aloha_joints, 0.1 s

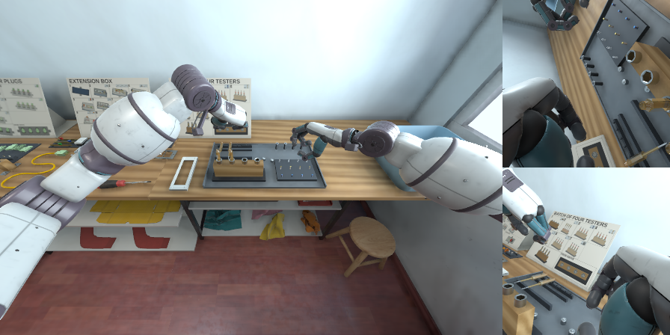R joints 78 64 -54 114 78 -31 20, 728 -170 143, 14 52 -84, 84 39 38, 10, tips 24 37 133, 26 80 135, 8 54 93. L joints 90 37 -51 110 50 -74 -33, 807 90 193, 60 27 -75, -25 96 15, 11, tips 24 -36 133, 26 -80 135, 9 -54 92. Torso joints 393. Base. Head 0 45. Camera 231 0 546, 71 0 -71, 0 -100 0
[1.572, 0.649, -0.890, 1.924, 0.867, -1.300, -0.584, 0.09, 0.024, -0.036, 0.133, 0.026, -0.080, 0.135, 0.009, -0.054, 0.092, 1.368, 1.116, -0.935, 1.996, 1.358, -0.541, 0.350, 0.08, 0.024, 0.037, 0.133, 0.026, 0.080, 0.135, 0.008, 0.054, 0.093, 0.393, 0.000, 0.000, 0.000, 0.000, 0.786]

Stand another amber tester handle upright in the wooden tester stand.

[1.612, 0.578, -0.891, 1.666, 1.099, -1.333, -0.740, 0.09, 0.024, -0.036, 0.133, 0.026, -0.080, 0.135, 0.009, -0.054, 0.092, 1.368, 1.116, -0.935, 1.995, 1.362, -0.540, 0.347, 0.08, 0.024, 0.037, 0.133, 0.026, 0.080, 0.135, 0.008, 0.054, 0.092, 0.393, 0.000, 0.000, 0.000, 0.000, 0.786]
